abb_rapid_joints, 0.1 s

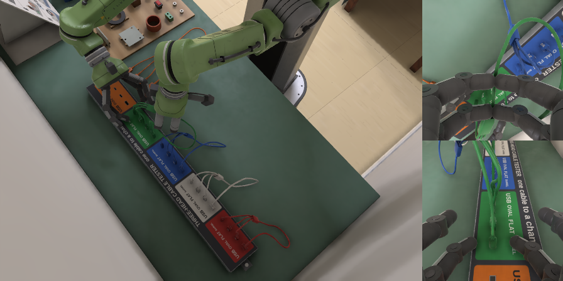R joints 10 10 42 28 90 -100 22, 598 -74 56, 18 83 -52, 98 -21 1, 88, tips 18 -46 146, 18 58 147, -18 28 148, -18 -27 148. L joints -16 12 51 46 137 132 -1, 577 30 128, 5 -10 -99, 87 48 0, 0, tips 18 8 131, 18 -5 131, -18 -6 131, -18 7 131. Torso joints 735. Base. Camera 856 308 980, -32 -17 -93, -61 79 6
T_ROB_R: MoveAbsJ [10.2,10.3,41.6,27.6,89.8,-99.5,22.2], vmax, fine, tool0;
T_ROB_R: g_MoveTo 88.2;
T_ROB_R: Set_thumb [18.4,-46.3,146.5];
T_ROB_R: Set_index [18.4,57.9,146.8];
T_ROB_R: Set_middle [-18.4,27.9,148.3];
T_ROB_R: Set_ring [-18.4,-27.2,148.0];
T_ROB_L: MoveAbsJ [-16.4,12.3,51.1,45.7,136.5,131.9,-1.5], vmax, fine, tool0;
T_ROB_L: g_MoveTo 0.0;
T_ROB_L: Set_thumb [18.0,8.2,131.3];
T_ROB_L: Set_index [18.4,-5.1,131.5];
T_ROB_L: Set_middle [-18.4,-6.4,131.3];
T_ROB_L: Set_ring [-18.4,6.7,131.1];
Set_torso [734.6];
Set_base [0.0,0.0,0.0];

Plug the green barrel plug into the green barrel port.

T_ROB_R: MoveAbsJ [11.8,9.0,43.7,28.1,90.7,-102.2,23.7], vmax, fine, tool0;
T_ROB_R: g_MoveTo 87.3;
T_ROB_R: Set_thumb [18.4,-46.8,146.6];
T_ROB_R: Set_index [18.4,57.3,146.9];
T_ROB_R: Set_middle [-18.4,24.9,147.2];
T_ROB_R: Set_ring [-18.4,-23.2,148.0];
T_ROB_L: MoveAbsJ [-16.5,12.0,51.4,45.9,136.3,132.2,-1.1], vmax, fine, tool0;
T_ROB_L: Set_thumb [18.1,-6.5,120.5];
T_ROB_L: Set_index [18.4,16.7,114.6];
T_ROB_L: Set_middle [-18.4,15.7,114.7];
T_ROB_L: Set_ring [-18.4,-13.9,115.6];
